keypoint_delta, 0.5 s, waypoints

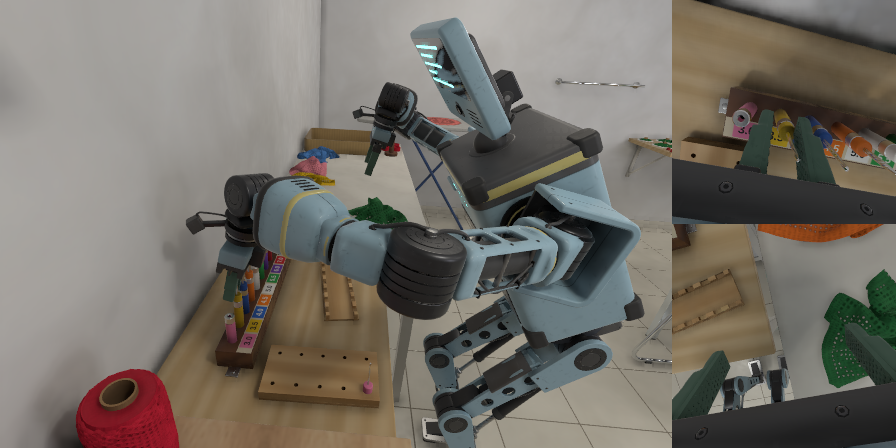R 115 340 1085, -26 96 2, 7 0 100, 110. L -184 439 570, -25 97 1, 7 1 100, 21. Base. Camera 567, 2 45 89, 100 -4 0

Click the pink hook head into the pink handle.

R500500500 L571494485492499487507499487 B500500500
